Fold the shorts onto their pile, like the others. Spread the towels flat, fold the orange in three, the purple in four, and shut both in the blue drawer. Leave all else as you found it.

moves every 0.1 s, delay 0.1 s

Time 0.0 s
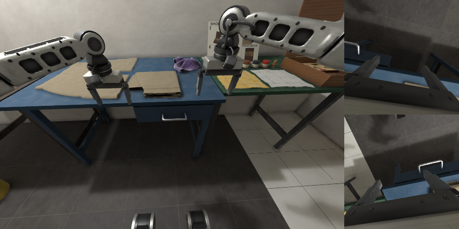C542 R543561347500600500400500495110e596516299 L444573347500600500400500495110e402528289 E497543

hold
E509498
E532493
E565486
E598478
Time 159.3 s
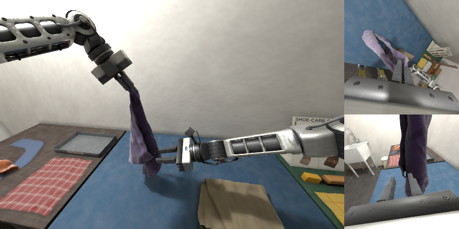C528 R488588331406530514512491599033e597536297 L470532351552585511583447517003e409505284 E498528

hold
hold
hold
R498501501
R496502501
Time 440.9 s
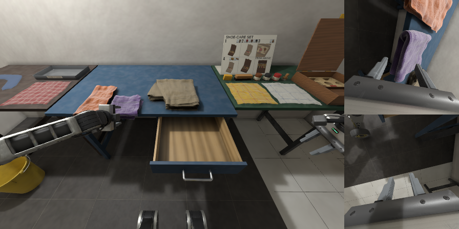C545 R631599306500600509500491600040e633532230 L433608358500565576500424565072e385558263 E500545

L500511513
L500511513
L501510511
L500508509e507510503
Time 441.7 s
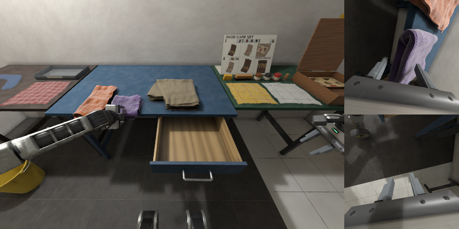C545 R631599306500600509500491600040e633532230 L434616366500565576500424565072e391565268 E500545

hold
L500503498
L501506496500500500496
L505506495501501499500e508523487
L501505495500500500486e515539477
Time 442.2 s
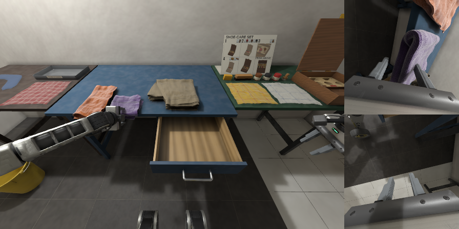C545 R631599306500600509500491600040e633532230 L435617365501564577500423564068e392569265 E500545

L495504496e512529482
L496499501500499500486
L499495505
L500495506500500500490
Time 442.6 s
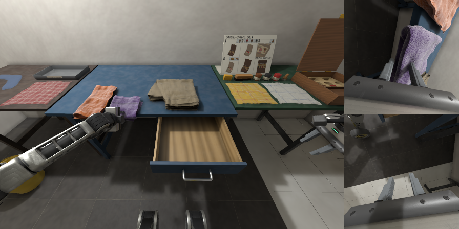C545 R631599306500600509500491600040e633532230 L434617364500564577500423564040e395576261 E500545

L500495506500500500490
L500496505500500500490
L500495505500500500490
L500496504500500500490
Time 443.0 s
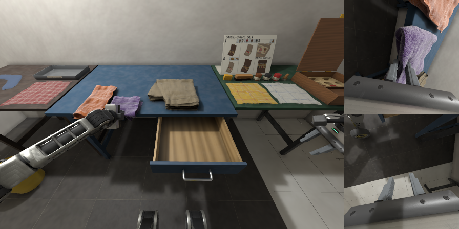C545 R631599306500600509500491600040e633532230 L433615366500564577500423564021e395575263 E500545

L500496504
L500497504500500500493
L500498504500500500493
L500498503500500500495
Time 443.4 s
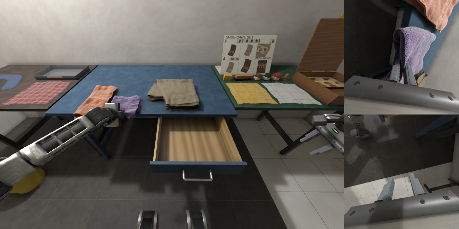C545 R631599306500600509500491600040e633532231 L433614367500565576500424565011e396575264 E500545

L500498503501500500495
L500498503501500500495
hold
hold
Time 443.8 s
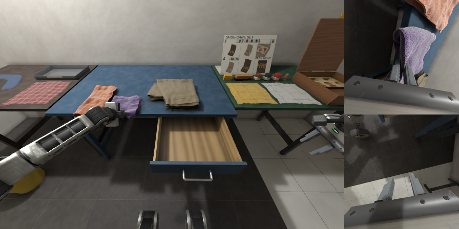C545 R631599306500600509500491600040e633532231 L433614367500566575500425566011e396575264 E500545

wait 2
L500498500502500500513
L500498497502500500537
L500501494
L500502492500500500522
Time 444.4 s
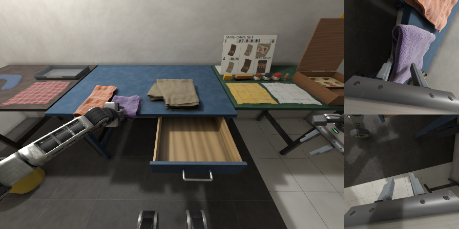C545 R631599306500600509500491600040e633532230 L434613366500565576500424565048e395575263 E500545

L500501492
L500500493
hold
hold
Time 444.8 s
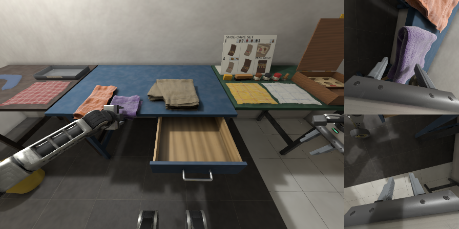C545 R631599306500600509500491600040e633532230 L433614363500565576500424565070e394575261 E500545

hold
L500498497501500500503
L502496494503501500506
L507493493504503499500e510521482
L501494491504503499500e528543469
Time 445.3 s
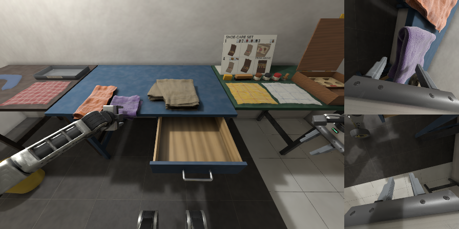C545 R631599306500600509500491600040e633532230 L434612362501562578501422562076e395578257 E500545

L496497493505503500500e550556465
L494500496505502501500e555548471
L496502498506502500500e534526481
L499502501508503500500
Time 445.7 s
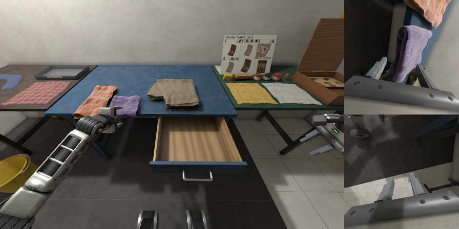C545 R631599306500600509500491600040e633532230 L434611359505557582503418557076e413596245 E500545

L501503502509505500500
L502504501508506499500
L501505501508506499500
L501505501507504499500
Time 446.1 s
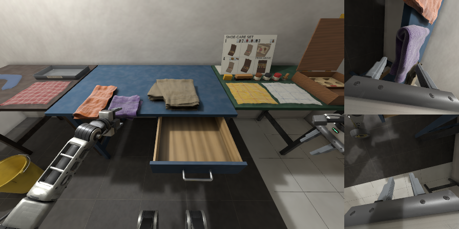C545 R631599306500600509500491600040e633532230 L434612359512547588506412546076e411595241 E500545

L501505500505503499500
Le501501497
hold
hold
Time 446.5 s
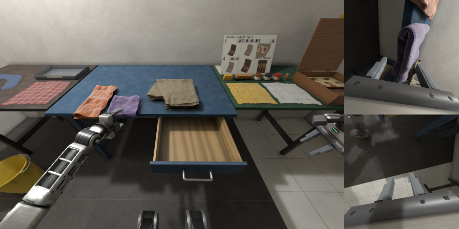C545 R631599306500600509500491600040e633532230 L434614360516541590507409540076e410595240 E500545

L500501502
L500502504
L499502506
L498503507
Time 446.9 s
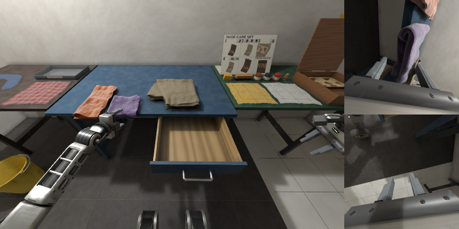C545 R631599306500600509500491600040e633532230 L434614360516541590507409540076e411595240 E500545

L498504509
L499503510500500500497
L500502511
L500501512
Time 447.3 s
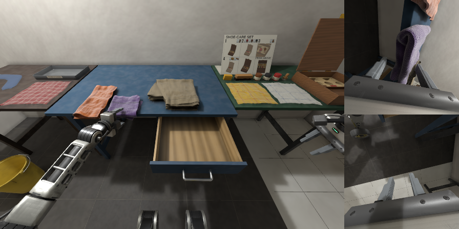C545 R631599306500600509500491600040e633532230 L433616364516541590507409541073e411595244 E500545

L500501511
L500500508500500500491
L500496504
L500491500500500500491
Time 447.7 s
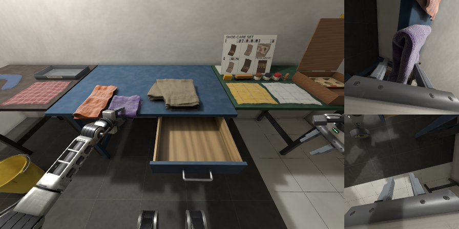C545 R631599306500600509500491600040e633532230 L433616369516541590507409541064e412595248 E500545

L499488498
L499487498500500500490
L499487499e494496500
L499488499
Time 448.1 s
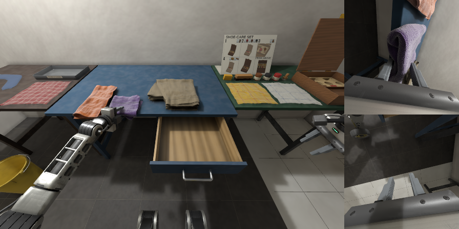C545 R631599306500600509500491600040e633532230 L433612368516541590507409541045e411594248 E500545

L500491500
L500494503
L500497505
L500499504500500500497
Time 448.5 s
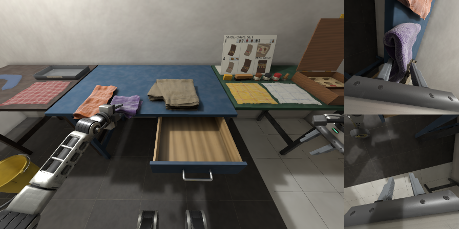C545 R631599306500600509500491600040e633532230 L433608369516541590507409540045e410593249 E500545

L500499502
hold
hold
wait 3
L500502501500500500492
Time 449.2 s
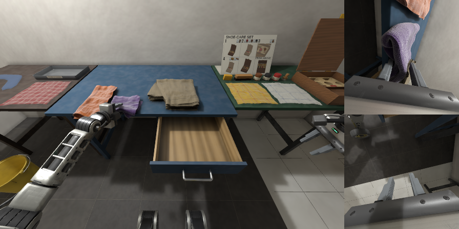C545 R631599306500600509500491600040e633532230 L433607370516541590507409540042e410593250 E500545

L500504501500500500482
L500505499
L500505498500500500490
L500505498
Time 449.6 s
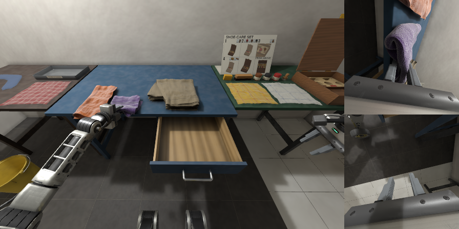C545 R631599306500600509500491600040e633532230 L433609369516541590507409541017e410593250 E500545

L500505498500500500493
L499504498
L499503498
hold
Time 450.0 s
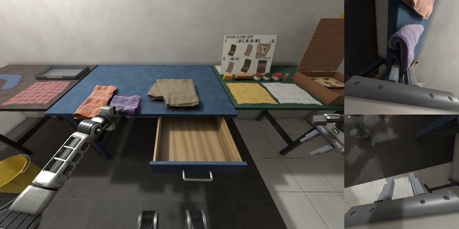C545 R631599306500600509500491600040e633532230 L433611369516541590507409540014e411594249 E500545

L500501500
L500500500500500500490
hold
L500500500500500500494
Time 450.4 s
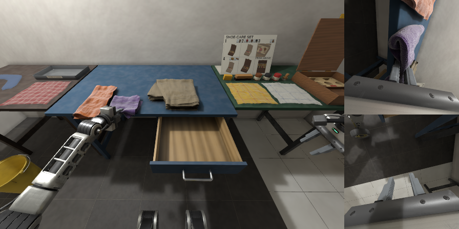C545 R631599306500600509500491600040e633532230 L433611369516541590507409540012e411594248 E500545

L500500500500500500494
L500500500500500500494
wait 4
L500498501499500500500
L500494501498500501500
L501490502496499501500
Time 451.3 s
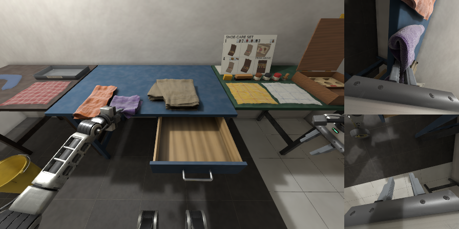C545 R631599306500600509500491600040e633532230 L433610369516542589507409541012e410594249 E500545

L501488502495499501500
L501485503493499501500e495493513
L500484503492499501500
L500483503492499501500
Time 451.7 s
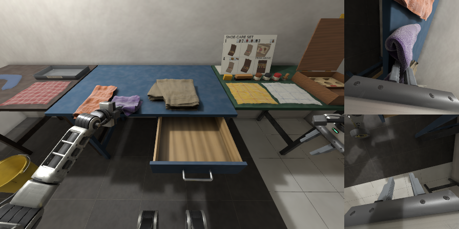C545 R631599306500600509500491600040e633532230 L433605370514549586508413548012e409591254 E500545

L501483503491498501500
L501482504491498501500
L501483505491499501500
L500484506491499501500
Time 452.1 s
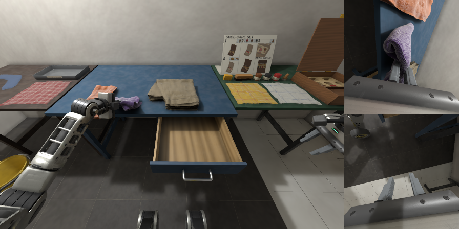C545 R631599306500600509500491600040e633532230 L433597371511559580508420559012e409588263 E500545

L500483506492498502500
L501483505492498501500
L501483505491498501500
L501483503491498501500
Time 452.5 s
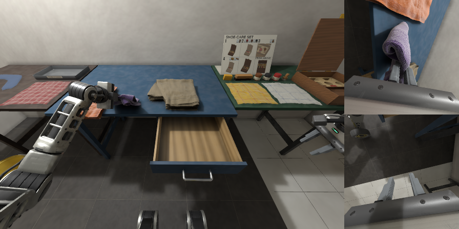C545 R631599306500600509500491600040e633532230 L433590374508568572507427568012e411582273 E500545

L501483501490498501500
L501483499490497501500
L502483499490497501500
L503483498490497500500e501480519
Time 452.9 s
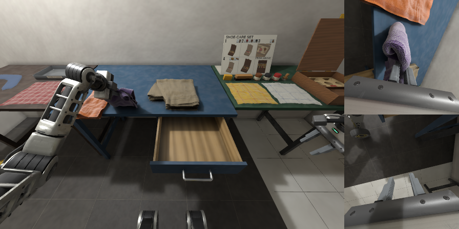C545 R631599306500600509500491600040e633532230 L434583374504578563506437578011e413576282 E500545

L503482498490497500500e497475518
L502484498490496500500e496474516
L502486498491497500500e498477514
L502490498493498500500e499483510
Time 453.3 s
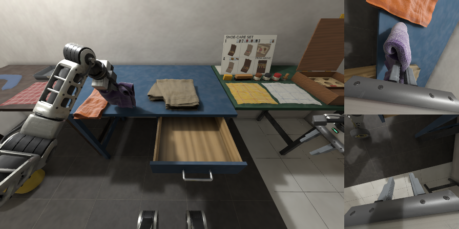C545 R631599306500600509500491600040e633532230 L435576373501586552502448586011e412565289 E500545

L502493499495498500500e499487507
L501496499
hold
L500500500499500500500
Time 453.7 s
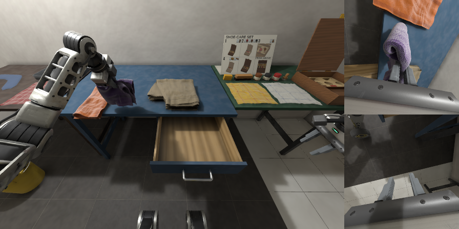C545 R631599306500600508500492600040e633532230 L436573373500588547500453588011e411562291 E500545

hold
hold
hold
hold
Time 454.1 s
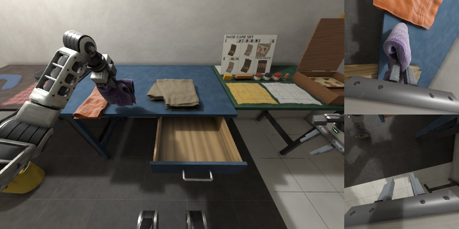C545 R631599306500600509500491600040e633532230 L436573373500588547500453588011e411562291 E500545

hold
hold
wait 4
L504500497
L509500494e497498499
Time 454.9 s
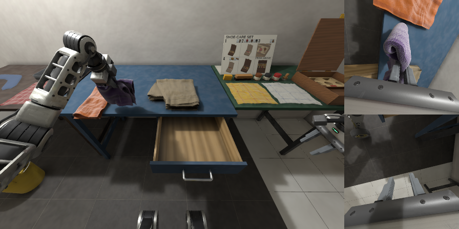C545 R631599306500600509500491600040e633532230 L436573373500588547500453588011e411562291 E500545

L515500491498500500500e495495499
L518500488e495493500
L523501485497500500500e498495501
L526501484e500494503
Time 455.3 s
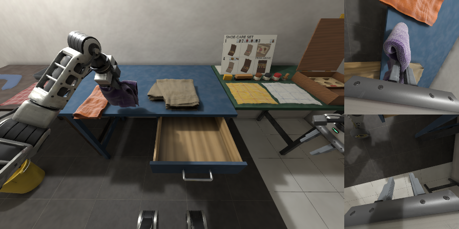C545 R631599306500600509500491600040e633532230 L443573369500589546500454589011e410560291 E500545

L528501485497500500500e502494504
L529501486e505496505
L529501487498500500500e506494507
L529502488497500500500e508495507
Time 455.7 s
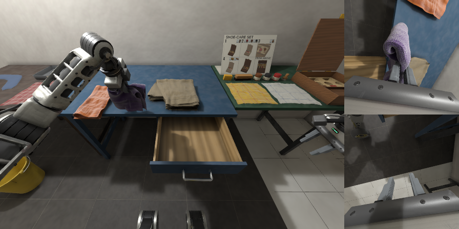C545 R631599306500600509500491600040e633532230 L455573362500590544500456590011e411558293 E500545

L529502490e513498508
L530502491497500499500
L531502492
L532502493498500500500e515493510
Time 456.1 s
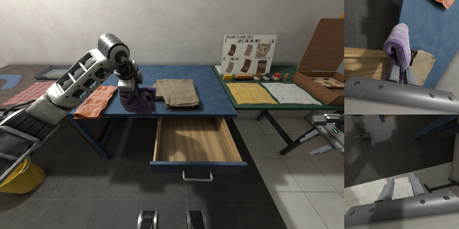C545 R631599306500600509500491600040e633532230 L468574358500591541500459591011e418558296 E500545

L532502493498500500500e515491510
L532502493497500500500
L533504493
L533504494498500500500
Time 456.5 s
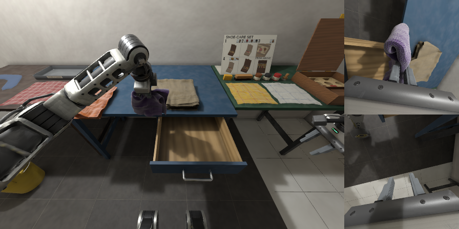C545 R631599306500600509500491600040e633532230 L482575355500592539500461592011e427555301 E500545

L531504494
L531504495
L530505496498500500500
L529506497
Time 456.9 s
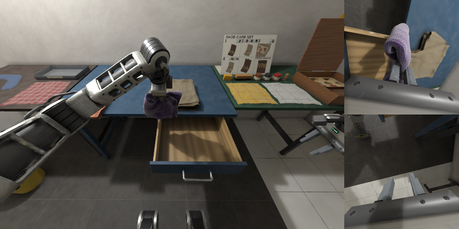C545 R631599306500600509500491600040e633532230 L495577353500592538500462592011e437555303 E500545

L527508499
L526510499
L525515499
L524521500
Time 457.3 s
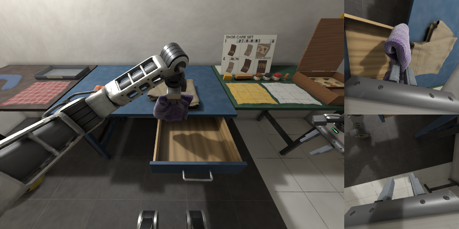C545 R631599306500600509500491600040e633532230 L507581353500593537500463593011e447556304 E500545

L521526500
L517528500
L512528500
L507528500
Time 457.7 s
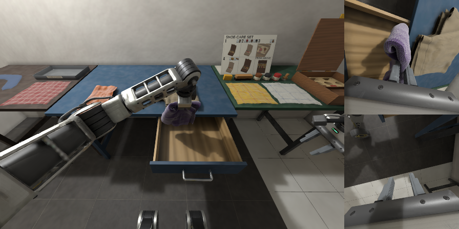C545 R631599306500600509500491600040e633532230 L515591353500593537500463593011e452559303 E500545

L503527500
L501525500
L501519500
L501513500
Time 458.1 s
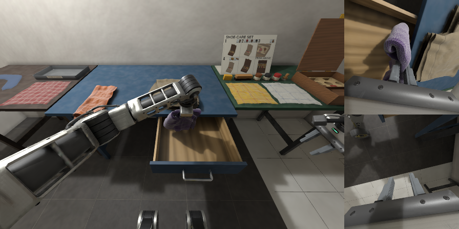C545 R631599306500600509500491600040e633532230 L517604353500593537500463593011e453564300 E500545

L500506500
L500502500
hold
hold
